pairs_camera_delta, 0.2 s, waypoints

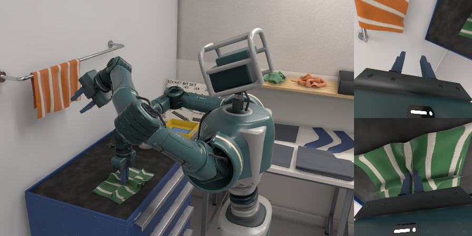R -216 258 1480, -2 93 37, 45 -32 83, 7. L -323 -47 1189, -72 48 51, 59 81 6, 40. Base. Camera 973, 2 -93 -37

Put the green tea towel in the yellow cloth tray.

R: position x=+2 y=-9 z=-4 rotation rx=-0.1 ry=+0.1 rz=-0.2 grip=-2 | L: position x=+0 y=-1 z=+0 rotation rx=-0.2 ry=+0.2 rz=-0.2 | base forward=+0 left=+0 turn_left=+0.0
